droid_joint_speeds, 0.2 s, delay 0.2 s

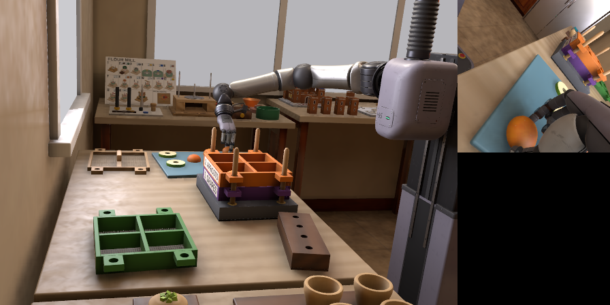R joints 81 64 84 65 -50 -78 -98, 487 -330 27, 0 0 -100, 1 100 0, 23, tips 13 14 104, 12 63 105, 5 36 58, -8 34 51. Torso joints 791. Base. Camera 857 1185 420, -23 -94 -25, -97 22 7

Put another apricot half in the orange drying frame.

[0.10, -0.05, 0.18, 0.55, -0.24, 0.35, 0.95, 0.90, 0.000, 0.000, 0.000, 0.000, 0.000, 0.000, 0.000, 0.000, 0.000, 0.000, 0.000, 0.000, 0.003, 0.000, 0.000, 0.00]
